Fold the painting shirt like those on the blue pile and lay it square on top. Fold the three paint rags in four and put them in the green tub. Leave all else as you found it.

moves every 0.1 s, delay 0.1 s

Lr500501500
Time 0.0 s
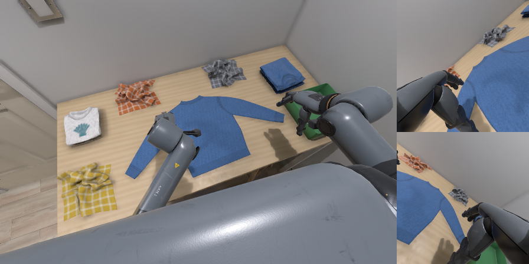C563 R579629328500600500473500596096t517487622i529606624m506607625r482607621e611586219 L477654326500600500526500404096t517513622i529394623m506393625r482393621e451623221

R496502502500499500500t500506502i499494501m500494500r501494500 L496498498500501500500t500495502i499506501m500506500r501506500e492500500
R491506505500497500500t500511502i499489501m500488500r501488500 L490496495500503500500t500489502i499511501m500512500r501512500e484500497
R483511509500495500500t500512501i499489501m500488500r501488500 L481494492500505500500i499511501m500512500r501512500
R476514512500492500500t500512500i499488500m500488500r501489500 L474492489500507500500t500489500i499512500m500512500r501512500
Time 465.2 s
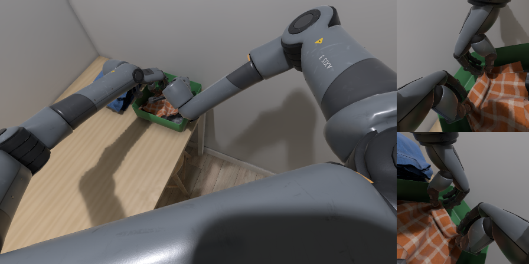C563 R483655367505599512496488599015t517531623i525563625m506563624r486563621e557560328 L461655379505599512425512434018t517470623i525435625m506435624r486436621e412585279

R501497499503500499500i500501500 L499497500503500498500t500501500
R502498499m500499500 L500498500
Rt500501500m500499500
hold
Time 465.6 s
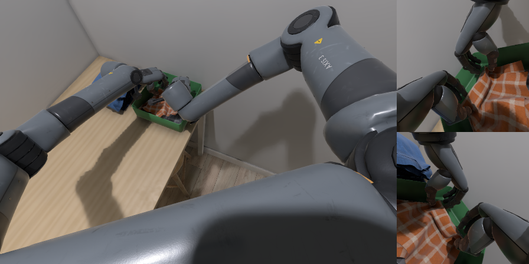C563 R483654367507599516496485599021t517528624i525565625m506565625r486565621e557560328 L461654380507599516426516435022t517472623i525433625m506434624r486433621e411586277

hold
R502494503 L501494500
R504487505 L501487499
R505479504 L500479499
R504474501 L499474498500500501500
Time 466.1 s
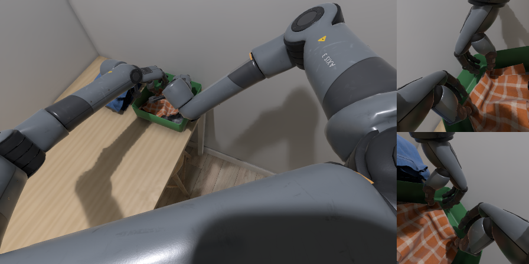C563 R485651368507599515496485599020t517528624i525565625m506565625r486565621e560557328 L461651379507599516426516435022t517472623i525433625m506434624r486433621e409585277

R501472495499501500500e508480501 L497471495499500501500
R499472490498501501500e506480501 L494472492498500501500
R497474487498500501500 L491475490498500501500
R496477484497500501500 L490477488497500501500
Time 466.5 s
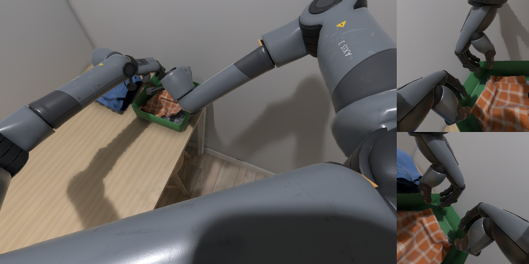C563 R485639365506599514497486599020t517528624i525565625m506565625r486565621e563549328 L459639377505599514426514435022t517472623i525433625m506434624r486433621e402580275

R496480482497500501500 L489479485497500501500
R496482480497500501500 L488481483497500501500
R495484477497500501500 L486485480496500501500
R494486475497500501500e500491500 L485486479496500501500
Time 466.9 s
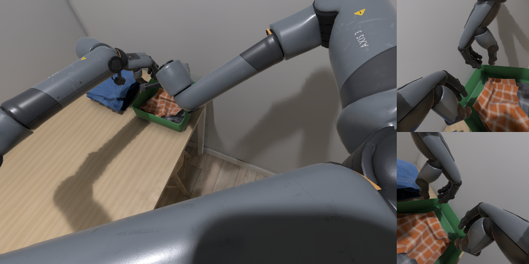C563 R483631357504599510497490599020t517528624i525565625m506565625r486565621e565546328 L454630370504599510426510434022t517472623i525433625m506434624r486433621e395576269

R495490478498500501500e497492500 L487489482
R496494483498500500500 L490493486498500501500
R498497491 L496497493
L499500498
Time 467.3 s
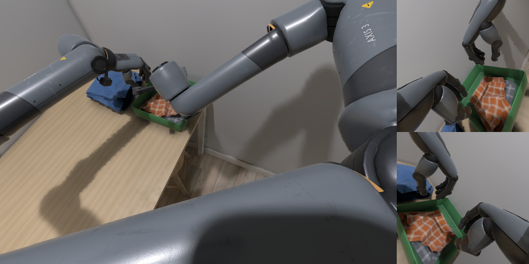C563 R481627349503600507496493600020t517528624i525565625m506565625r486565621e565544328 L449626363502600507426506434022t517472623i525433625m506434624r486433621e391574265

hold
hold
R499507501499498501500t500497500i500502500m500503500r500503500
R498516502499495501500t500495500i500505500m500505500r500505500
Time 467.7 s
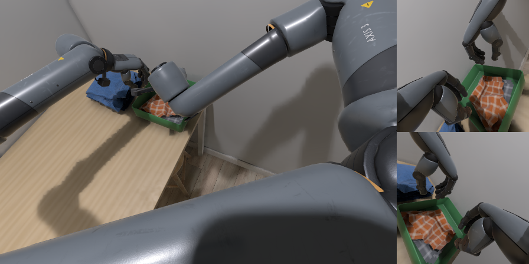C563 R481627348503600507496493600020t517528624i525565625m506565625r486565621e565544328 L449627363502600507425506434022t517472623i525433625m506434624r486433621e391574265

R497523504498492501500
R496527505498491502500
R496528505498491502500
R495528504498492501500e497512500
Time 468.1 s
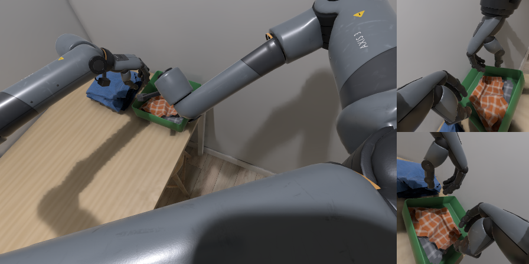C563 R480637350500600504485496599030t517524624i526570625m506570625r485570621e565550328 L449627363502600507425506434022t517472623i525433625m506434624r486433621e391574265

R495527504498493500500e495512500
R495526505498494500500e494512500
R497524504498495500500e494510500
R498519504499496500500
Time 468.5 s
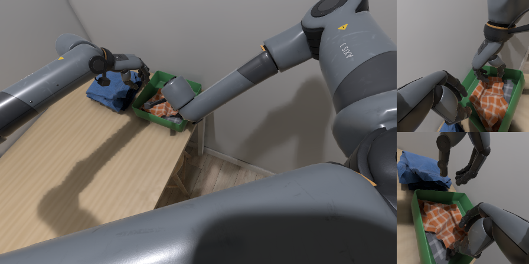C563 R478649352500600501475499597030t517524624i526570625m506570625r485570621e563555328 L449626363502600507425506434022t517472623i525433625m506434624r486433621e391574265

R499510502
hold
hold
R500500500
